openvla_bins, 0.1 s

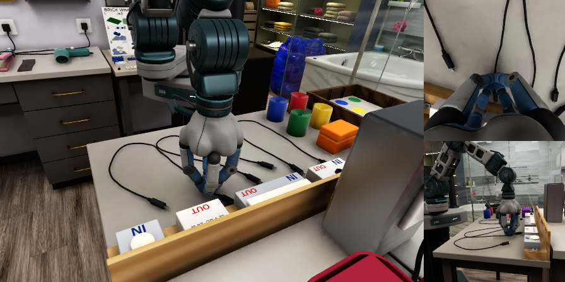R -7 84 508, -6 85 52, 99 0 11, 0, tips 0 -8 160, 10 0 160, 0 8 160, -10 0 160. Base. Camera 360, 5 -85 -53

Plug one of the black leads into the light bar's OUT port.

128 128 128 128 129 128 0 128 129 126 127 128 126 128 127 126 129 128 125 128 128 128
